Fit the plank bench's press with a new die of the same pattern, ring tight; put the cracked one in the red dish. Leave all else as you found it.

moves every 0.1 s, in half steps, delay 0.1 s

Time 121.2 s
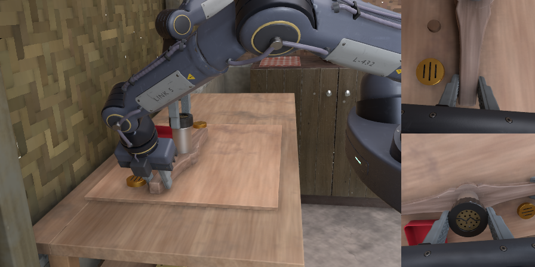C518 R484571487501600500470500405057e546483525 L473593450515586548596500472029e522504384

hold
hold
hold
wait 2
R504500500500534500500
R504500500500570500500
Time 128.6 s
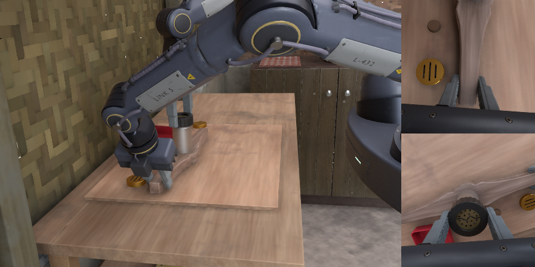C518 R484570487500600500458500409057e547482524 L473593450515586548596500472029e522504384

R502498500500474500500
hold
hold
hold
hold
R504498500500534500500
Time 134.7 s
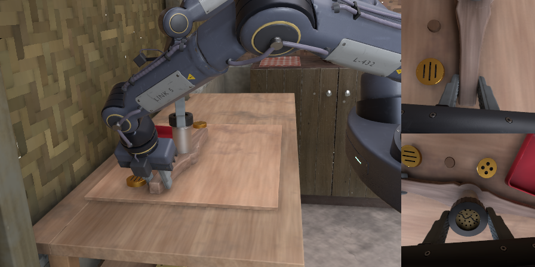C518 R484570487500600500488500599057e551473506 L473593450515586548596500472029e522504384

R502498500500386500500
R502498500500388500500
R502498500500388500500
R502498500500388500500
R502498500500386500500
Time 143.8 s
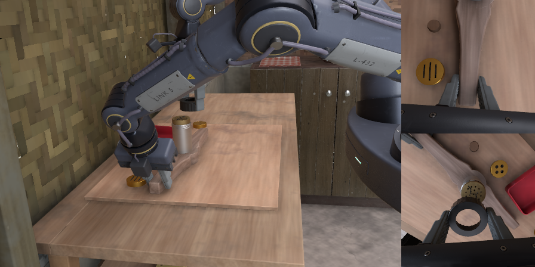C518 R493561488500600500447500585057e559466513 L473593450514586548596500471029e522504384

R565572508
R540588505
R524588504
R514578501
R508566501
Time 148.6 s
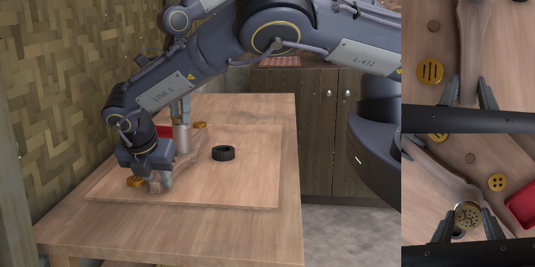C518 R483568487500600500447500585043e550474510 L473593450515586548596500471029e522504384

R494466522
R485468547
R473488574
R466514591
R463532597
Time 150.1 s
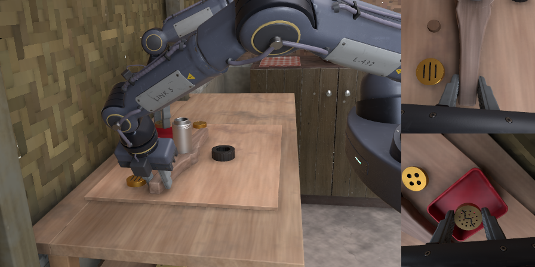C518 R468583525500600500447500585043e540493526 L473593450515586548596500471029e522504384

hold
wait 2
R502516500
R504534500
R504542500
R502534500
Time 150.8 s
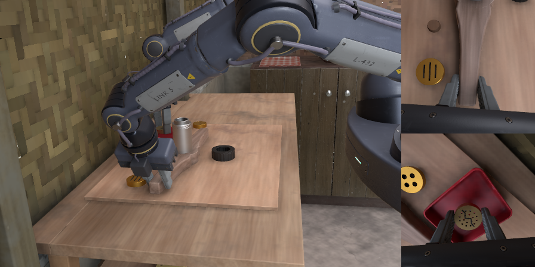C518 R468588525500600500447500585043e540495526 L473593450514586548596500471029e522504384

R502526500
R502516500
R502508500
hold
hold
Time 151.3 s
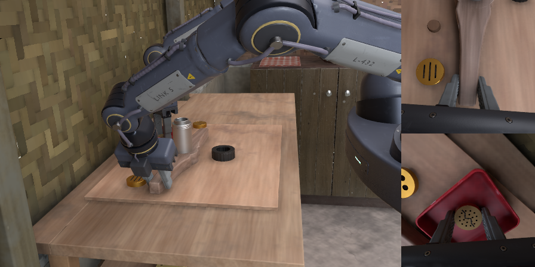C518 R468593525500600500447500585043e538498526 L473593450514586548596500471029e522504384

R502498500500500500510
R502498500500500500509
hold
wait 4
R502488500
R502474500
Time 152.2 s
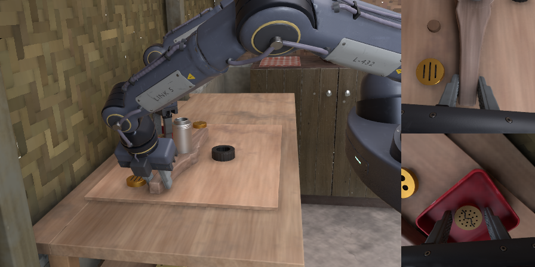C518 R468593525500600500447500585052e538499526 L473593450514586548596500471029e522504384

R502462500
R504458502
R513454513
R524452528500500500506
R542462551
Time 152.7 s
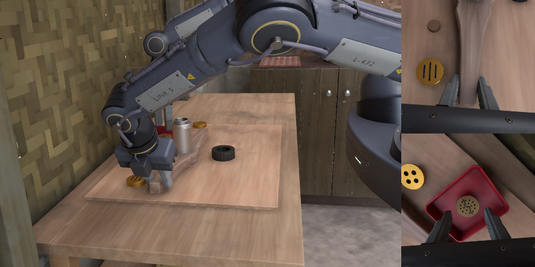C518 R469583527500600500447500585052e541493526 L473593450515586548596500471029e522504384

R557478568
R563492576
R563498578
R557504570
R553508565
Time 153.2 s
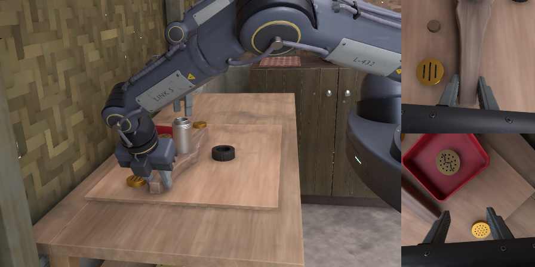C518 R483580545500600500447500585058e551483536 L473593450514586548596500471029e522504384

R546512555
R539514547
R528520532
R517522519
R509516509
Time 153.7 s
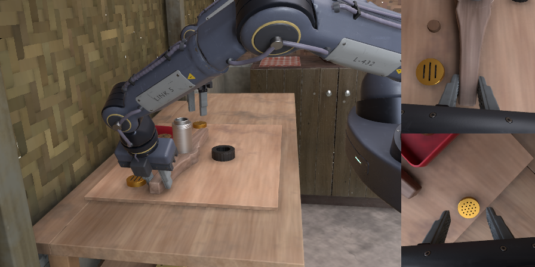C518 R493584557500600500447500585058e557481544 L473593450514586548596500471029e522504384

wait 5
R502498498
hold
R502498498
hold
hold
R502520498
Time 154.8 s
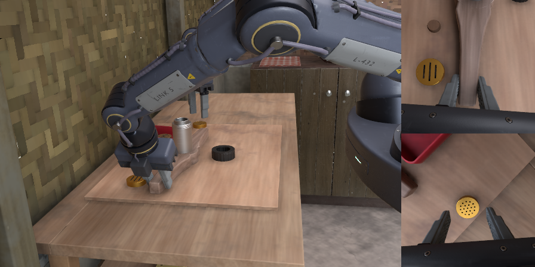C518 R493585557500600500447500585058e557482545 L473593450514586548596500471029e522504384

R504540498
R504542498
R502530500500500500460
R502518500500500500460
R502508500500500500460
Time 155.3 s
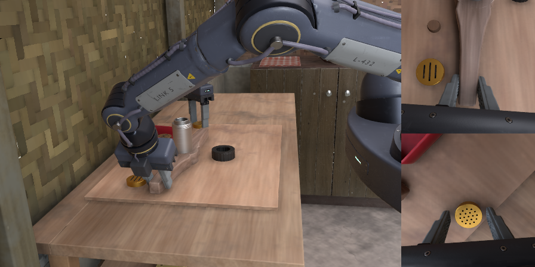C518 R493594557500600500447500585058e554486545 L473593450514586548596500471029e522504384

R502500500
R502498500500500500460
R502498500500500500460
R502498500500500500490
R502498500500500500490
R502498500500500500490
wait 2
R502486498
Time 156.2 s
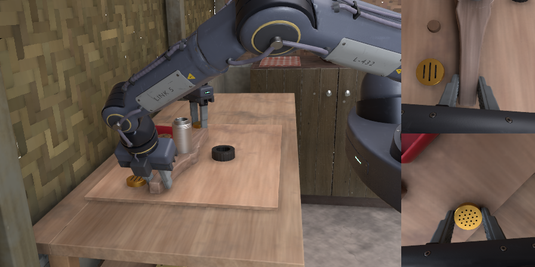C518 R493594557500600500447501585043e554486545 L473593450514586548596500471029e522504384

R502472494
R496458476
R491452453
R485446427
R484448413
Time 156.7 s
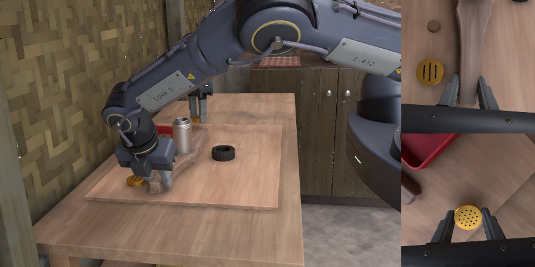C518 R492587552500600500447500585043e555482543 L473593450514586548596500471029e522504384

R481450403
R481452403
R481454405
R481456403
R481456403
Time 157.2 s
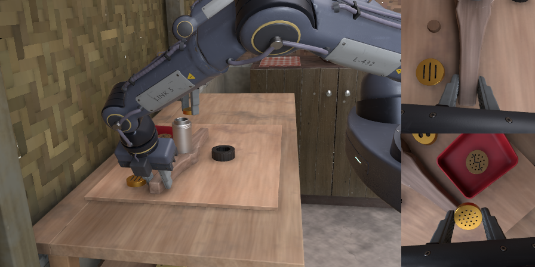C518 R487575529500600500447500585043e555475531 L473593450514586548596500471029e522504384

R481456403
R481456401
R481456401
R482460407
R484466415
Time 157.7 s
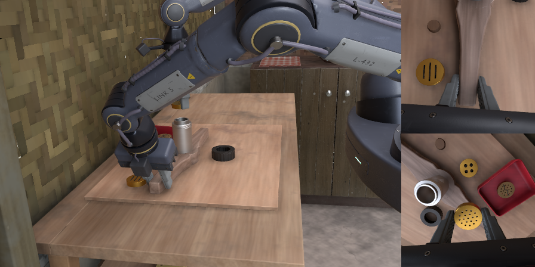C518 R482563503500600500447500585043e552473518 L473593450514586548596500471029e522504384

R487474427
R488482437
R491496453
R496508470
R499508484
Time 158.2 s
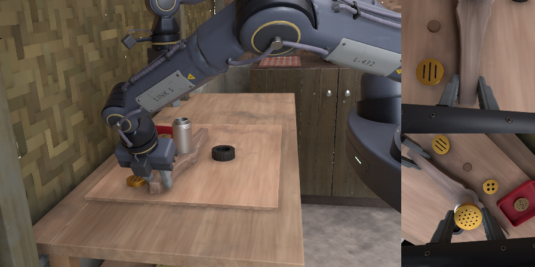C518 R478558485501600500447500585043e549475508 L473593450514586548596500471029e522504384

hold
hold
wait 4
R504498502
hold
R502498502
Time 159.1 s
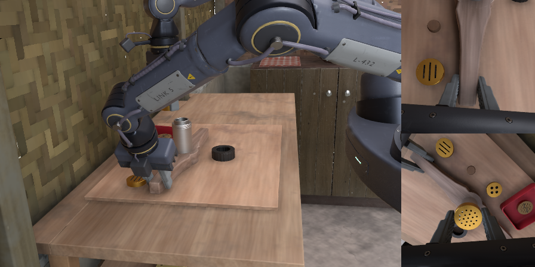C518 R478559483500600500447500585043e548476507 L473593450514586548596500471029e522504384

hold
R504500502
R515508507506500494500
R523516514509500487500
R525522514511500483500
R523522514509500485500
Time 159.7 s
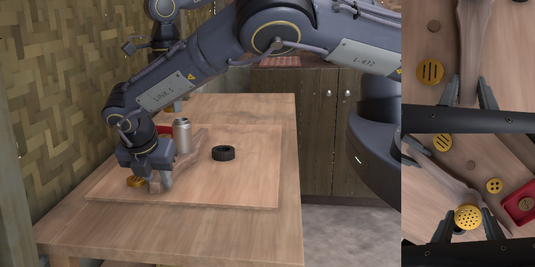C518 R480561484505600503447500584043e548477506 L473593450514586548596500471029e522504384

R517520509507500487500
R510516505505500492500
R506512502
R506508502
R508506503
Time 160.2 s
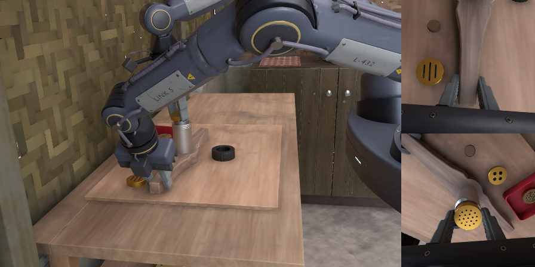C518 R483566486514599509447500585043e545480504 L473593450515586548596500471029e522504384

R506504504498500502500
R504502504495500508500
R504502502491500515500
R504506502489502519500
R502508500489500519500
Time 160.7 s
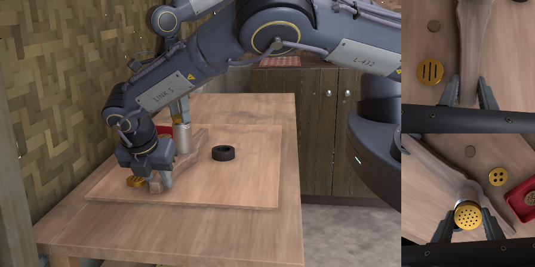C518 R484568487509599505447500585043e547477507 L473593450515586548596500471029e522504384

R502506500493500511500
R502502500496500504500
hold
hold
hold
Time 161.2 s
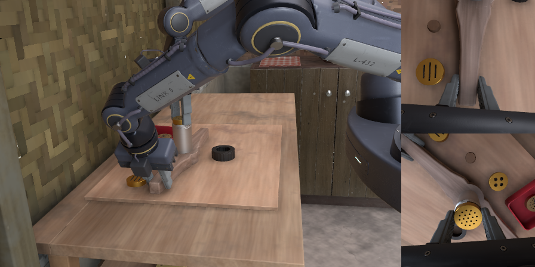C518 R484569486500600500447500585043e550474510 L473593450515586548596500471029e522504384

hold
hold
hold
hold
R502500500500500500511
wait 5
R502488502
R502472502
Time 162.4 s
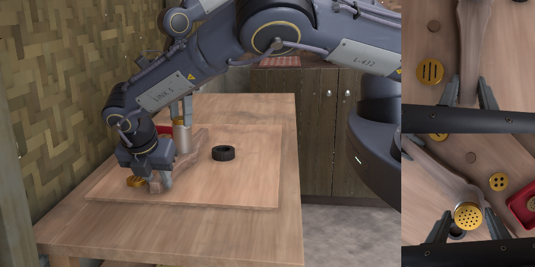C518 R484570486500600500447500585054e550474510 L473593450515586548596500471029e522504384

R516464503500500500521
R542470505
R569488509
R589510512
R591532512
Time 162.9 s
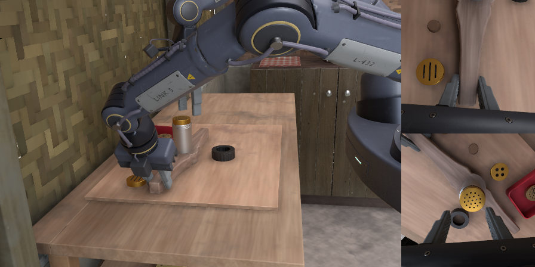C518 R491564488500600500447500585063e556468512 L473593450515586548596500471029e522504384

R579552511
R553562506
R532566504
R518560503500500500500
R508548501
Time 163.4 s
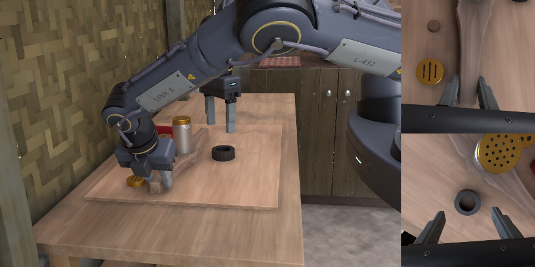C518 R508577490500600500447500585075e560465514 L473593450515586548596500471029e522504384

R504532500
R502514500
hold
hold
hold
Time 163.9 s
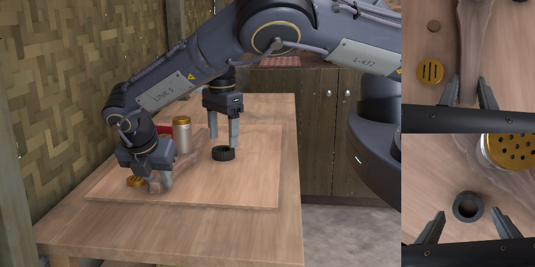C518 R509585490500600500447500585075e557468513 L473593450515586548596500471029e522504384

hold
hold
R500496500
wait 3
R502514500
R502530500
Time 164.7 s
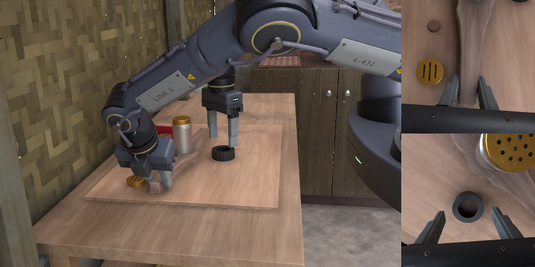C518 R509584490500600500447500585075e557468513 L473593450515586548596500471029e522504384

R502536500
R502534500
R502526502
R502520502500500500460
R502510500500500500460
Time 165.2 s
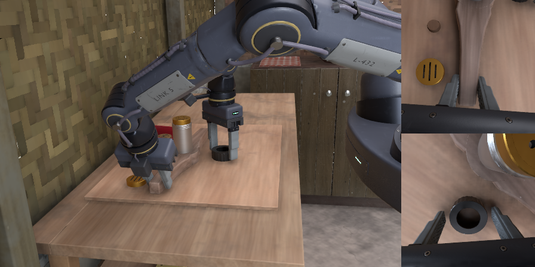C518 R509593490500600500447500585075e552472511 L473593450515586548596500471029e522504384

R502504500500500500460
R502500500500500500460
R502500500500500500490
R502500500500500502490
R502500500500500502490
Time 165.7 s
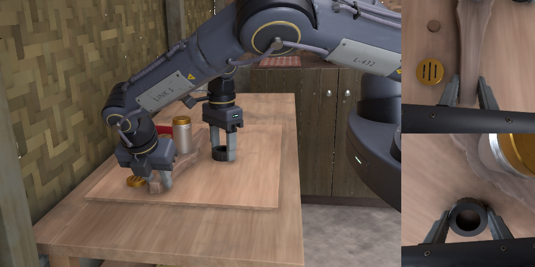C518 R509594490500600500447500585057e551473511 L473593450515586548596500471029e522504384

hold
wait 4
R502488502
R502474502
R500450500
R498430500
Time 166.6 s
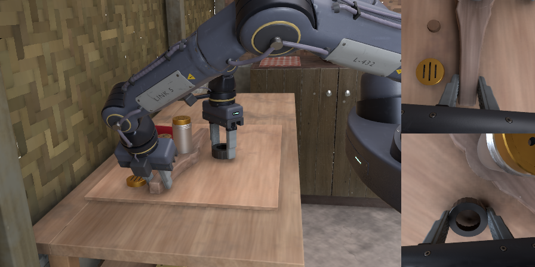C518 R509592490500600500447500585057e553471512 L473593450515586548596500471029e522504384

R492410499
R484404497
R468402496
R454410495
R437432492
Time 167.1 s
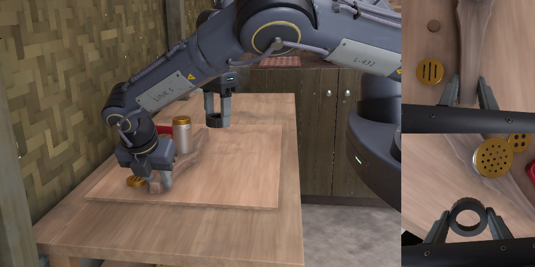C518 R505570489499600500447500585057e562463515 L473593450515586548596500471029e522504384

R425448491
R427474491
R437492492500500500500
R458514495
R478528500
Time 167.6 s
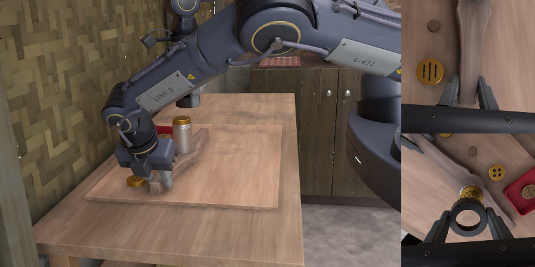C518 R487558487500600500447500585057e555469511 L473593450515586548596500471029e522504384

R492530501
R500522500
hold
R502502502
hold
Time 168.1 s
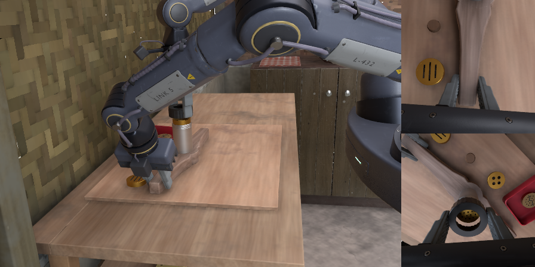C518 R484564486500600500447500585057e551472510 L473593450515586548596500471029e522504384

hold
R502504500
R504508500
R504512500
R502514502
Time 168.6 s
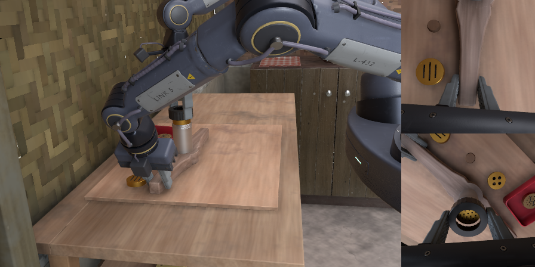C518 R484566486500600500447500585057e551473510 L473593450515586548596500471029e522504384

R502514502500508500500
R502512500500516500500
R502508500500526500500
R502506500500536500500
R502502500500556500500
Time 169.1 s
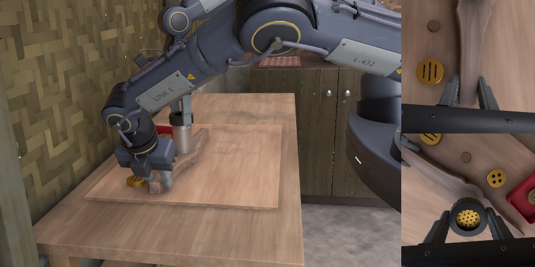C518 R484569487500600500460500591057e550474509 L473593450515586548596500471029e522504384

R502498500500572502500
R502498500500590502500
R502498500500602500500
R502498500500608500500
R502498500500610500500
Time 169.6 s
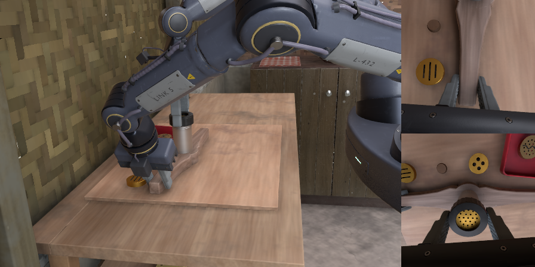C518 R484569487500600500534500594057e551473504 L473593450515586548596500471029e522504384

R502500500500608500500
R502500500502606500500
R502500500502608500500
R502500500500610500500
R502500500500610500500
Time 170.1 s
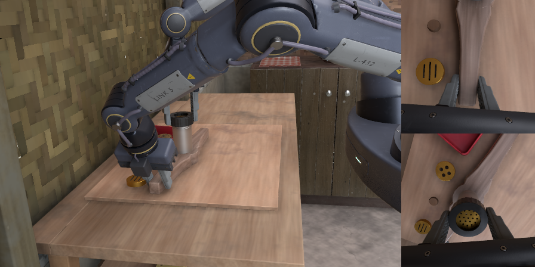C518 R484569487500600500597500525057e552472495 L473593450515586548596500471029e522504384

R502500500500608500500
R502500500500610500500
R502500500500608500500
R502500500500598500500
R502500500500584500510
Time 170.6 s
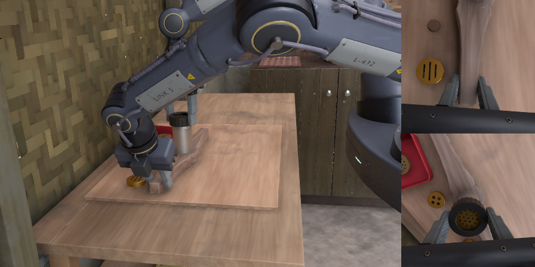C518 R484569487500600500575500434057e553473485 L473593449515586548596500471029e522504384

R502500500500552500500
R502500500500524500500
hold
hold
hold
